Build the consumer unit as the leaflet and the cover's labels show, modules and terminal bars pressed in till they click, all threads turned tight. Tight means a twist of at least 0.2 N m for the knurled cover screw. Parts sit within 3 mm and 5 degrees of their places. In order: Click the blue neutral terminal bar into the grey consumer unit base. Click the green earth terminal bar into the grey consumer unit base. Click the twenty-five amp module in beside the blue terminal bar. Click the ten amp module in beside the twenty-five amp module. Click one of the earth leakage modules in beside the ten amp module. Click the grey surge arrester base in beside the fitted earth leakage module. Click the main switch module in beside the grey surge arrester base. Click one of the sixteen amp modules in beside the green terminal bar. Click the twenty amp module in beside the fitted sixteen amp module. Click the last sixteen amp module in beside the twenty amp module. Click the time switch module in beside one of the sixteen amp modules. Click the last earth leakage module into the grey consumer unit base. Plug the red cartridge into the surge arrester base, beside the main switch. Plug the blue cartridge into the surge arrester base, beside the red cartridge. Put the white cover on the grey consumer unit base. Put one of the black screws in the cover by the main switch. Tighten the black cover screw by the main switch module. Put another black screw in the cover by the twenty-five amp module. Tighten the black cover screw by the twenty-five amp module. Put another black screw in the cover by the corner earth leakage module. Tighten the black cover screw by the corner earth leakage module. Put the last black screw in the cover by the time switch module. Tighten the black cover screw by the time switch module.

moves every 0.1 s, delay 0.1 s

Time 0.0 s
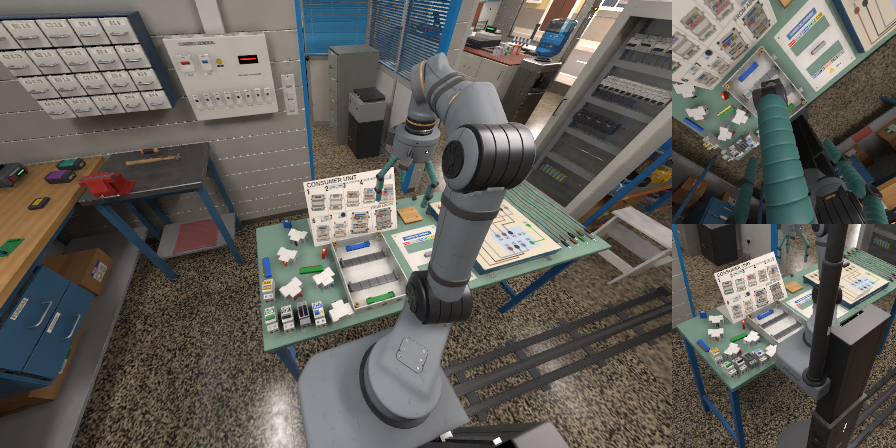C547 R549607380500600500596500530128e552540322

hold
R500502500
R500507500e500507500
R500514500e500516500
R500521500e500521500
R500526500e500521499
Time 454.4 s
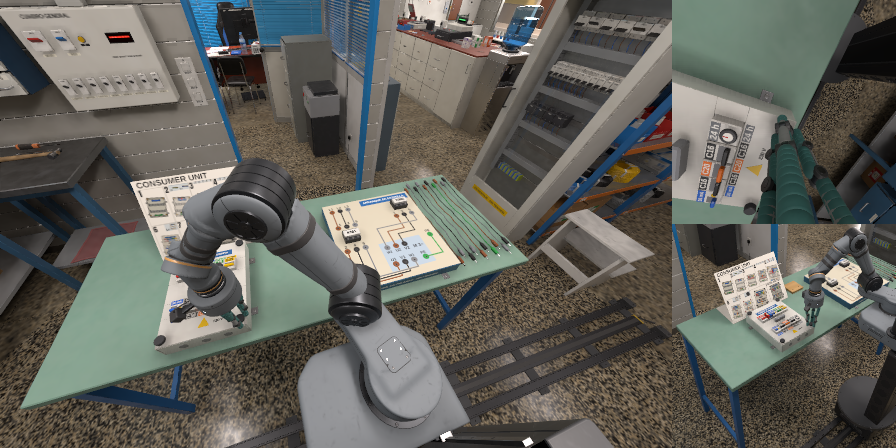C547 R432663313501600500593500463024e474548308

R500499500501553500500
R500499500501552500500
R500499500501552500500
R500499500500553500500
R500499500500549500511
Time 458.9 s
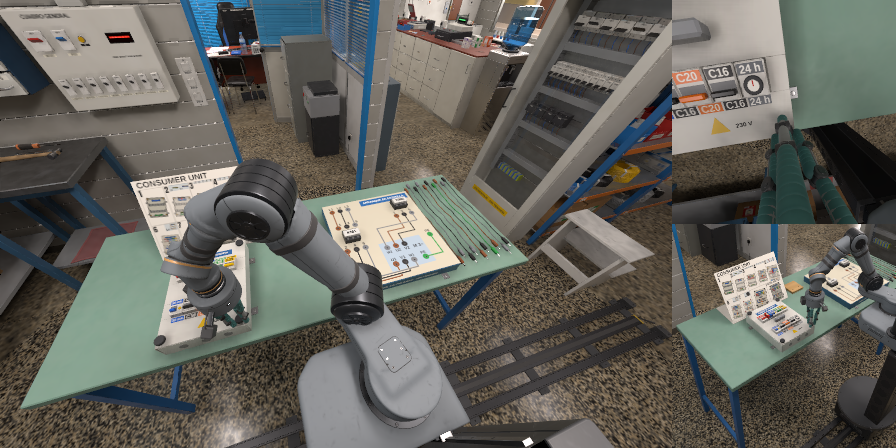C547 R432663313501600501576499564024e474548308

R500500500500537501500
R500500500500534501500
R500500500500533501500
R500500500500534501500
R500500500500534501500
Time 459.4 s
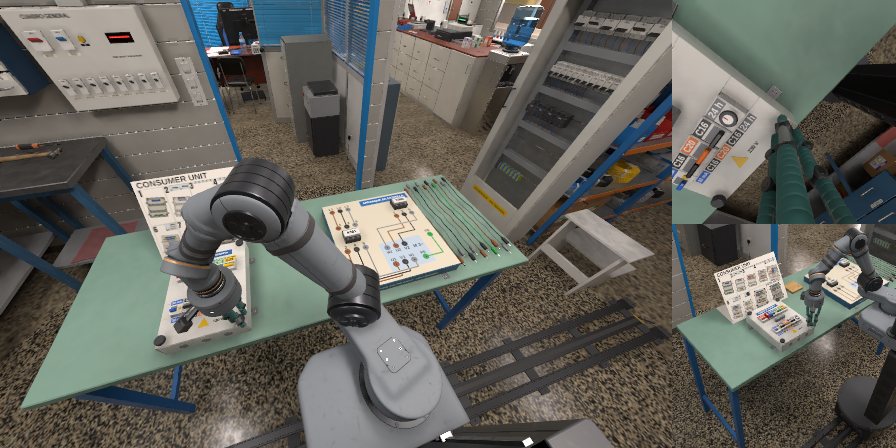C547 R432663313501600501600499503024e474548308

R500500500500534501500
R500500501500533500500
R500500500500500500500
hold
hold
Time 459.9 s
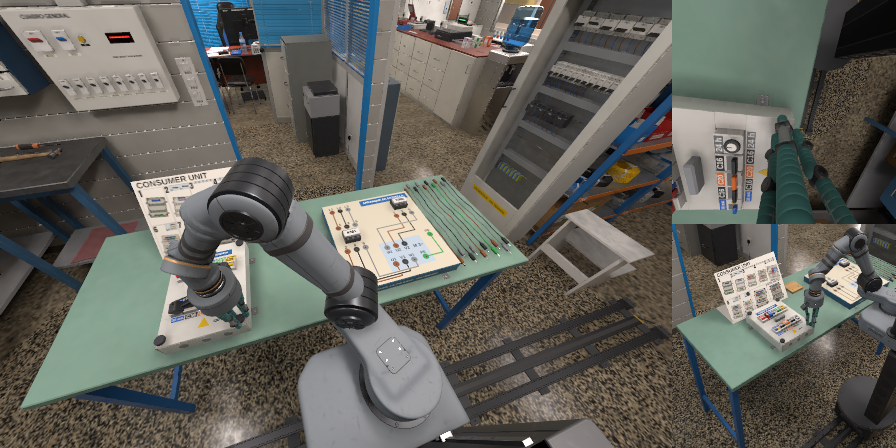C547 R432663313501600500595499470024e473547308

hold
hold
R500500500500501500500
R500500500500507500500
R500500500500514500500
R500500500500512500500
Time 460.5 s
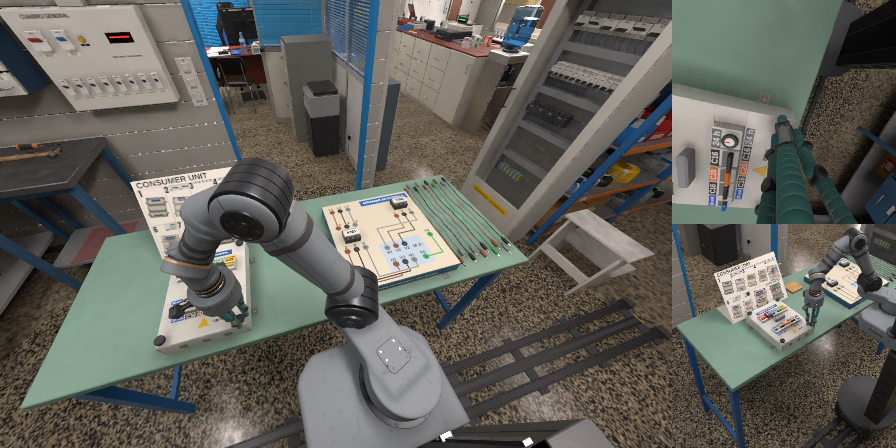C547 R432663313501600500595499469024e473547308

hold
hold
R500500500500501500518
hold
hold
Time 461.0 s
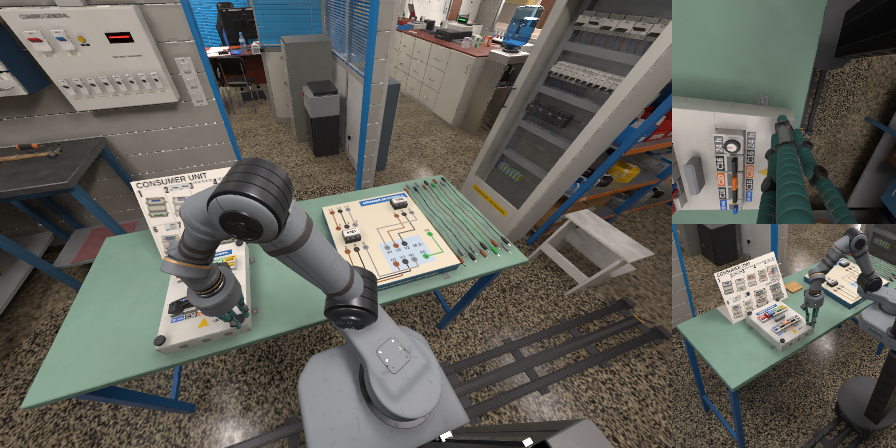C547 R432663313501600500591499460027e473547307

hold
hold
hold
R500499500
R500496500
R500491500
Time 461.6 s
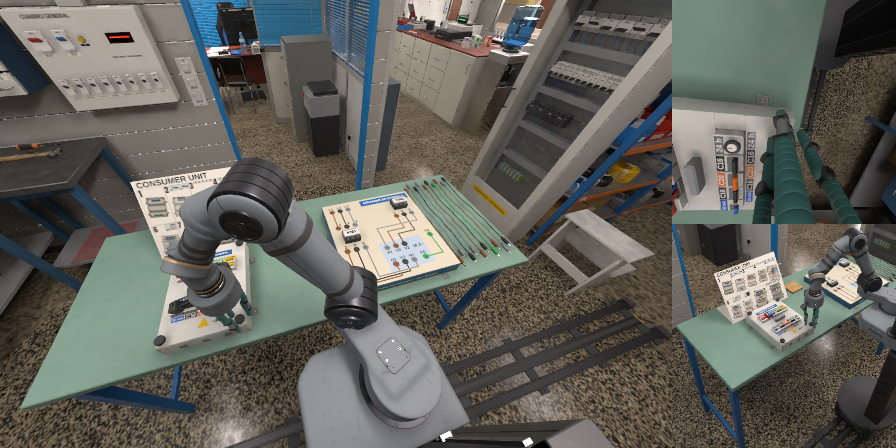C547 R432662313501600500591499459042e473547307

R500483500
R500477500500500500540
R500473500500500500540
R500471500500500500540
R500471500500500500539
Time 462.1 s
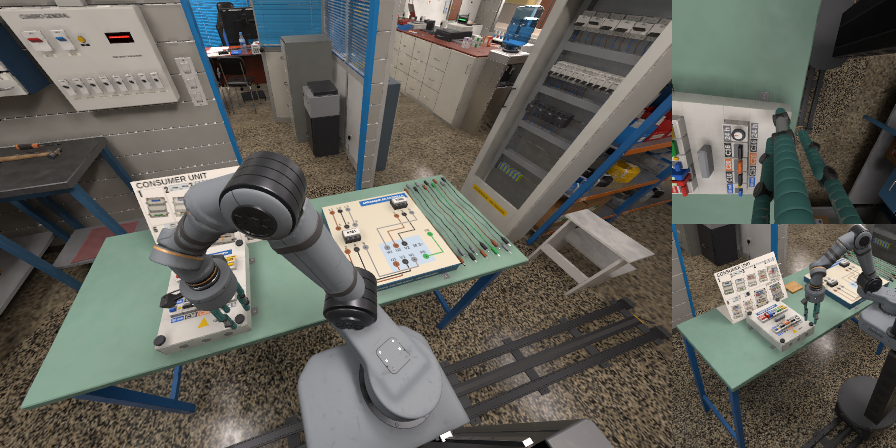C547 R432653313500600500591500459050e479544307

R500473500
R500474499
R500475500
R500477500
R500481500
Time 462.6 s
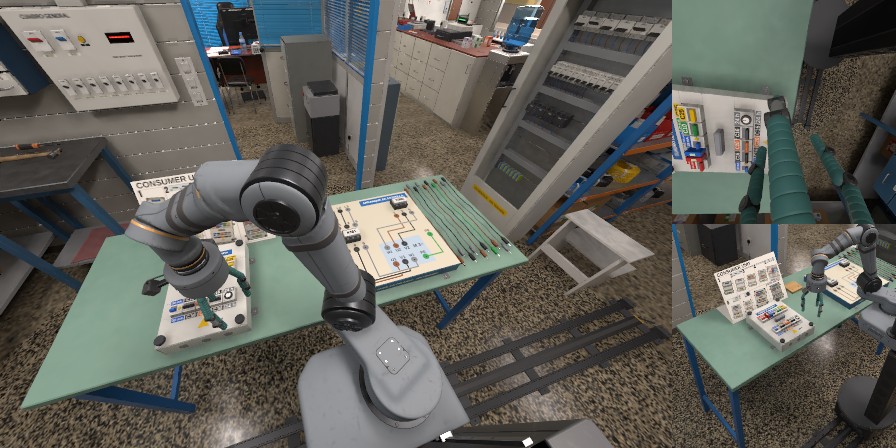C547 R432637313500600501591500459089e487541305

R500487500
R500492500
hold
R500499500
hold
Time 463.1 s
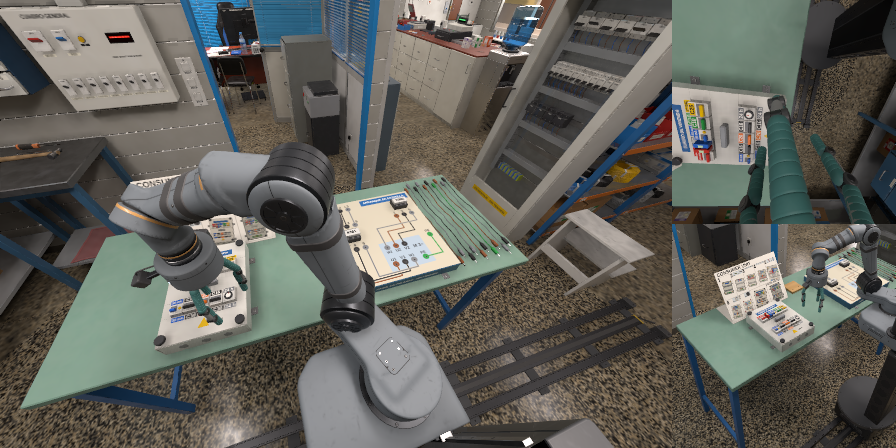C547 R432631313500600500591500459089e488541305

hold
hold
hold
hold
hold
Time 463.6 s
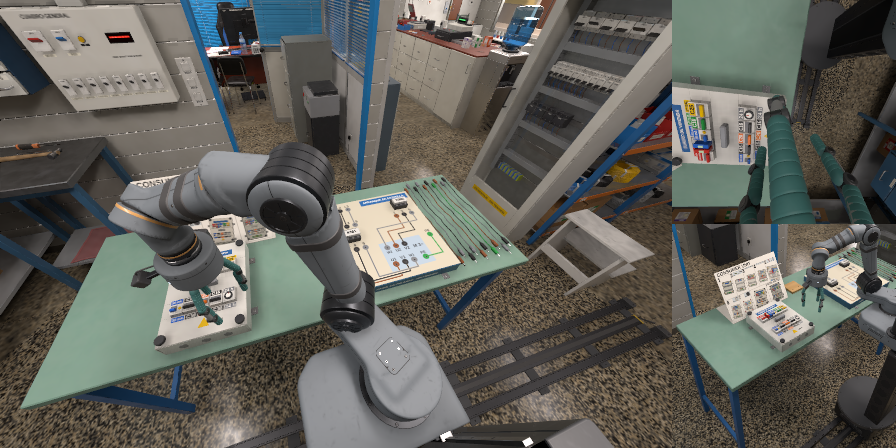C547 R432631313500600500591500459089e487541305

hold
hold
hold
hold
hold
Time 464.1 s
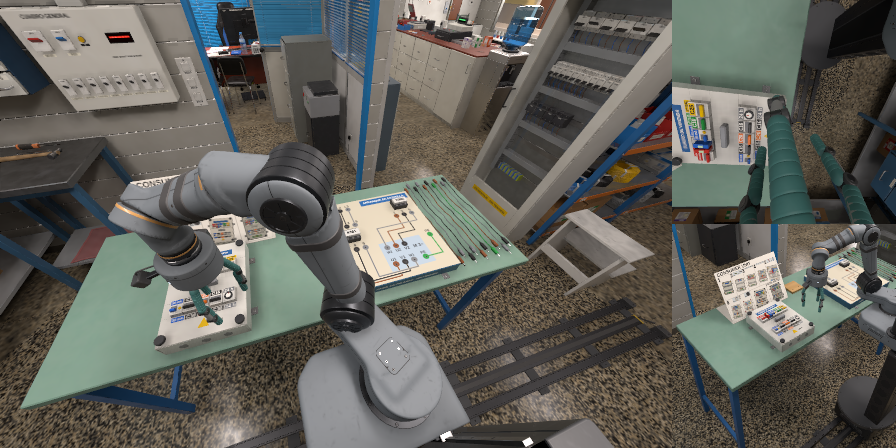C547 R432631313500600500591500459089e487541305

done
